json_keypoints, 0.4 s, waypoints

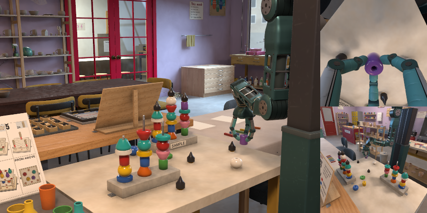R 387 -114 97, 0 -1 -100, -54 84 -1, 28, tips 0 -22 151, 20 12 152, -19 11 151. Base. Camera -886 930 549, 88 -44 -19, -45 -89 -1
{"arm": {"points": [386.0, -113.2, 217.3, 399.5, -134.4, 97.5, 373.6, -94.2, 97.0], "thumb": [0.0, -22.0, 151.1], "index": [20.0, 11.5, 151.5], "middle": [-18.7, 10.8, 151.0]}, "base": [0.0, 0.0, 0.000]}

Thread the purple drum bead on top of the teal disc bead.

{"arm": {"points": [375.1, -19.6, 257.6, 386.6, -31.5, 137.6, 363.2, -8.1, 137.6], "thumb": [0.0, 6.7, 134.2], "index": [-16.3, -9.1, 123.5], "middle": [15.6, -8.8, 124.7]}}
